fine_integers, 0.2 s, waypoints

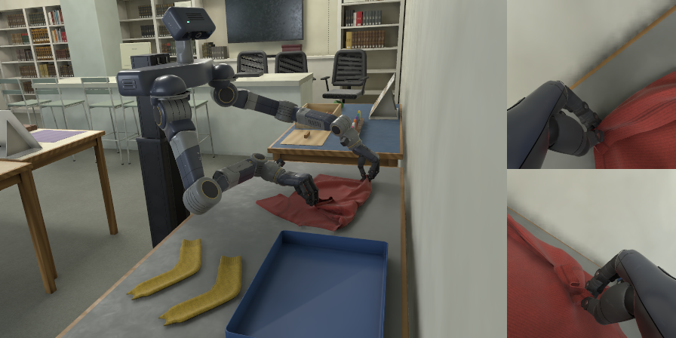R 517 -75 42, 54 -10 -83, 82 -15 55, 0, tips 15 39 124, 21 50 125, 7 50 126, -12 47 122, -28 49 109. L 678 226 28, 0 0 -100, -100 -1 0, 2, tips 16 -34 125, 22 -51 126, 8 -51 127, -13 -47 121, -27 -49 109. Base. Camera 766 -1325 599, -33 89 -32, 94 33 -5
51732,-7509,4198,20291,16969,5099,0,1514,3932,12352,2066,4969,12500,727,5025,12591,-1230,4727,12192,-2794,4900,10870,67797,22561,2761,22290,-22130,2,167,1641,-3448,12510,2185,-5080,12582,776,-5148,12651,-1268,-4698,12119,-2711,-4904,10871,0,0,0

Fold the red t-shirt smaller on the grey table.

51520,-7411,3844,20319,16892,5150,0,1902,7045,10754,1934,3216,11627,480,4049,12055,-1230,4721,12193,-2770,4942,10917,67802,22591,2770,22287,-22128,-14,0,1915,-7148,10757,1876,-3060,11585,517,-3917,11988,-1264,-4684,12111,-2748,-4947,10918,11,-6,0
